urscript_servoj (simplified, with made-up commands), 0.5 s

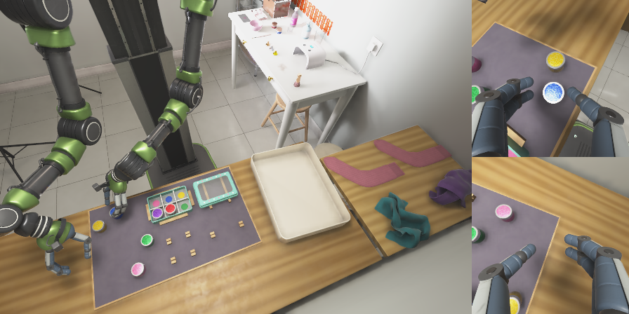R joints 37 14 88 42 -110 31, 564 -439 938, 58 2 -82, 31 -93 20, 45, tips 0 -31 145, 12 30 146, -12 31 146. L joints -53 19 70 43 -71 50, 397 -322 880, 34 -52 -78, -92 -37 -16, 52, tips 0 35 146, 12 -34 146, -12 -33 146. Torso joints 711. Base. Camera 894 -72 1751, -48 27 -84, 45 89 3
right: servoj([0.6497, 0.2492, 1.5429, 0.7325, -1.9151, 0.5407])
right: rq_move(165)
right: set_thumb([0.000, -0.031, 0.145])
right: set_index([0.012, 0.030, 0.146])
right: set_middle([-0.012, 0.031, 0.146])
left: servoj([-0.9208, 0.3349, 1.2171, 0.7485, -1.2419, 0.8755])
left: rq_move(150)
left: set_thumb([0.000, 0.035, 0.146])
left: set_index([0.012, -0.034, 0.146])
left: set_middle([-0.012, -0.033, 0.146])
set_torso([0.711])
set_base([0.000, 0.000, 0.0000])

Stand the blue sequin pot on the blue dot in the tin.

right: servoj([0.6499, 0.2483, 1.5452, 0.7338, -1.9131, 0.5436])
right: set_thumb([0.000, -0.032, 0.145])
left: servoj([-0.9305, 0.3512, 1.1790, 0.7608, -1.2179, 0.8585])
left: rq_move(149)
left: set_middle([-0.012, -0.034, 0.146])
set_base([0.000, 0.000, 0.0001])
